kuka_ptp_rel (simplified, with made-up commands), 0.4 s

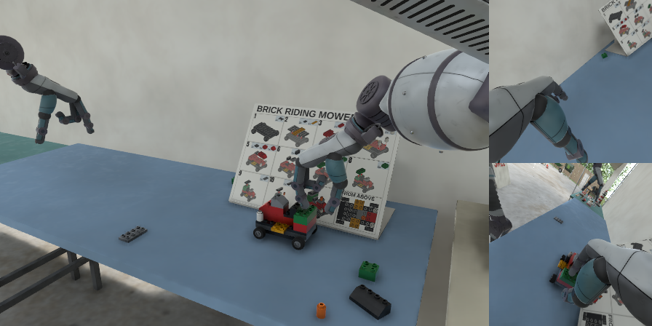R joints 66 54 -73 100 98 -57 -61, 581 -182 107, 0 0 -100, -6 100 0, 19, tips 21 31 153, 22 86 155, 9 54 93. L joints -20 53 33 124 57 -64 5, 449 524 203, -1 1 -100, -99 10 1, 85, tips 21 14 152, 22 -129 153, 8 -55 95. Torso joints 535. Base. Camera -119 -468 447, 79 53 -31, 56 -83 -1

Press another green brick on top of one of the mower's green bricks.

R: PTP_REL {A1 0.25, A2 0.85, A3 0.45, A4 0.78, A5 0.18, A6 -0.19, A7 0.85}
R: GRIP(18.7)
L: PTP_REL {A1 2.00, A2 1.04, A3 -2.51, A4 -0.80, A5 -0.85, A6 0.31, A7 1.27}
L: GRIP(76.9)
L: SET_thumb({thumb_x 0.1, thumb_y -4.2, thumb_z 0.9})
L: SET_index({index_x -1.3, index_y 12.5, index_z 2.0})
L: SET_middle({middle_x -0.2, middle_y 0.0, middle_z -1.1})
